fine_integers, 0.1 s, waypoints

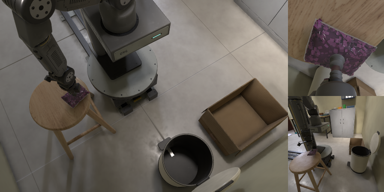R 161 -320 497, 1 -5 -100, -84 55 -3, 0. Camera 680 -253 1472, -33 20 -92, 52 86 0
16107,-31991,49735,14867,-27441,757,0

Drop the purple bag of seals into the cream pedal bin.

16759,-31684,51935,14856,-27440,757,0
